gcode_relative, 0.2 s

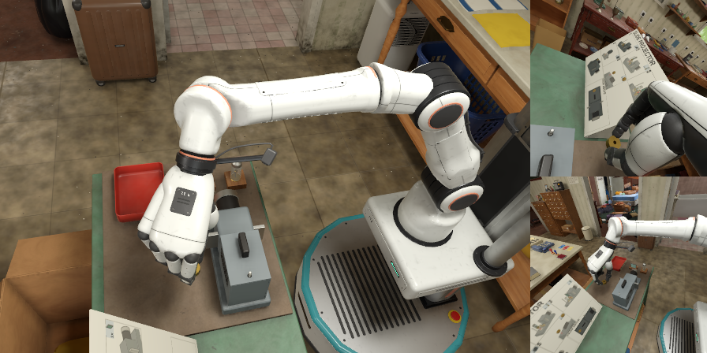R 723 118 189, 2 7 -100, 49 87 7, 8, tips 21 45 177, 22 86 179, 9 64 89, -14 61 79, -31 60 72. Base. Camera 760 455 893, -25 -57 -78, -96 26 11

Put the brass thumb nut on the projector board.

G91 G1 X18.7 Y-5.3 Z-36.5 A0.0 B0.0 C0.0 S0.0
